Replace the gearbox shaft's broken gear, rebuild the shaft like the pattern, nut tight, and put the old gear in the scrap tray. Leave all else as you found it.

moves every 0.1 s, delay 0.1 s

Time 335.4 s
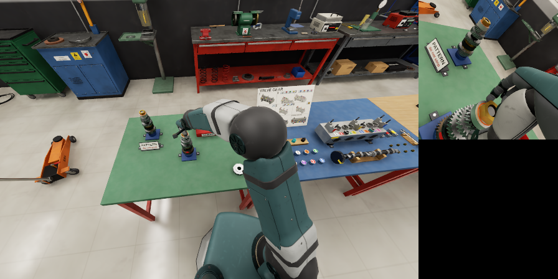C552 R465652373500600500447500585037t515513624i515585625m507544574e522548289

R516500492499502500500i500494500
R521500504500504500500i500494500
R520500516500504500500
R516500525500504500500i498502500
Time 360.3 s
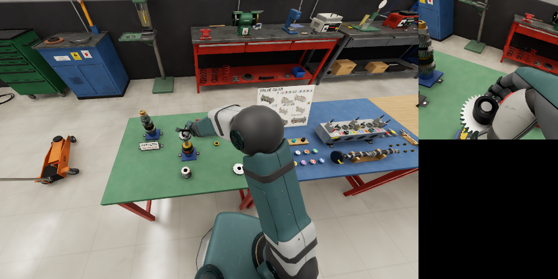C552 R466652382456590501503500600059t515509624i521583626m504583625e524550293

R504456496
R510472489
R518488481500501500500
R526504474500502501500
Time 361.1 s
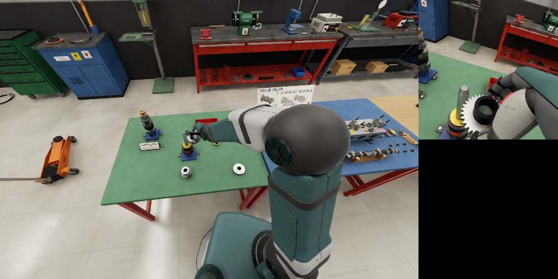C552 R481648367456590504507500600059t515509624i521583626m504583625e532540280

R515546485499502500500
R510548490
R507549493
R506549495
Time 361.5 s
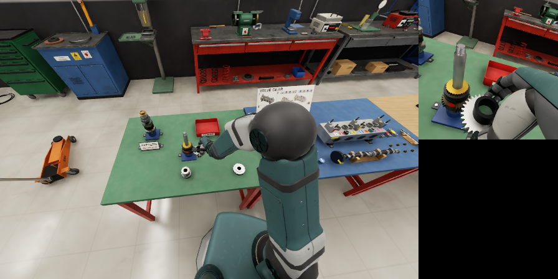C552 R487672360456590504509500600059t515509624i521583626m504583625e528548292

R506549495
R505549496500501500500
R504547496
R503540497
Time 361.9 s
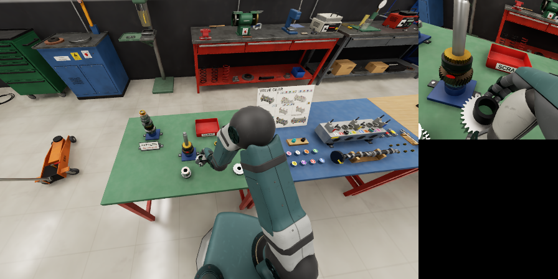C552 R489691359456590504510500599059t515509624i521583626m504583625e523559303

R503531499
R502521499
R501515499t502526496i499483498m500489498
R500507500t500509500i500494500m500496500
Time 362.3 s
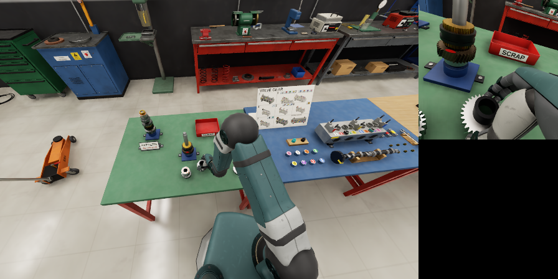C552 R489704358456590504510500599059t515509624i521583626m504583625e519571311

R500501500t500499500i500501500m500501500
Rt500497500i500503500m500503500
Rt500496500i500505500m500505500
Rt500493500i500509500m501509500
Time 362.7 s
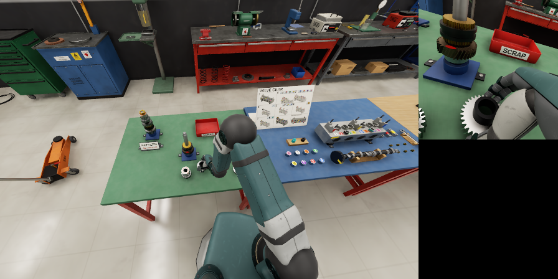C552 R489705358456590504510500599065t515505624i521586626m503585625e519573313

Rt500496500i500505500m501506500
Rt500499500i500502500m501503500
Ri500499500
Rm500499500
Rt500501500
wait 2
R505491500t500497500i500503500m500503500
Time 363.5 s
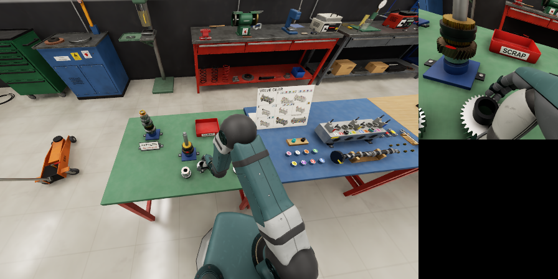C552 R489705358456590504510500599074t515502624i521591626m504591625e519573313

R510480499500502500500
R514468499500503500500m500503500
R513460502500503500500t501500500i500500499m500501500
R502458510500501500500t500501500i500499500
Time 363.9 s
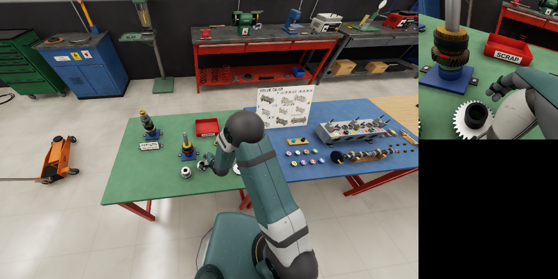C552 R493697358456590505513500599079t515499624i521594626m504594625e523565309

R489461518500499500500
R478465524500498500500
R471468527500497500500
R467474530500496500500
